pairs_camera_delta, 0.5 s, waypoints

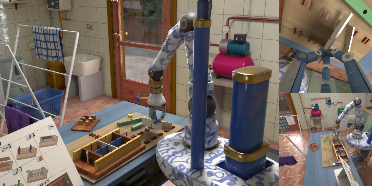R 85 139 1700, 3 95 32, 66 -26 71, 0, tips 0 -9 146, 6 5 145, -5 5 146. Base. Camera 785, -2 -94 -33

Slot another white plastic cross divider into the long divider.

position x=-124 y=-24 z=-151 rotation rx=-0.8 ry=-1.3 rz=+0.5 grip=+12 thumb thumb_x=+0 thumb_y=+19 thumb_z=-11 index index_x=-19 index_y=-13 index_z=-15 middle middle_x=+18 middle_y=-15 middle_z=-15
